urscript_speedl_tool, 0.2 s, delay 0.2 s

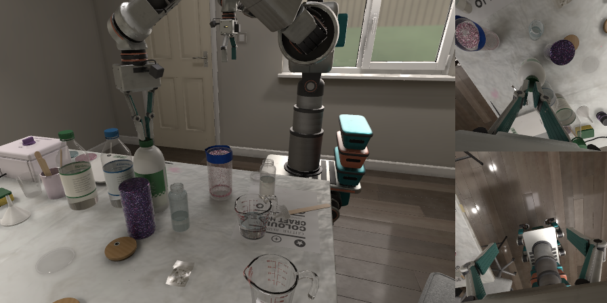R 7 111 1383, 0 100 0, 30 0 95, 144. L -228 236 699, 0 100 -1, -80 0 -60, 11. Camera 473, -1 39 92, 100 2 0

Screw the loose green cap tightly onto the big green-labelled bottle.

speedl(in_tool([0.000, 0.000, 0.000, 0.00, 0.00, 0.00]), a=5) # right
rq_move(0) # right
speedl(in_tool([0.001, 0.000, 0.043, 0.00, 0.00, 0.00]), a=5) # left
rq_move(235) # left
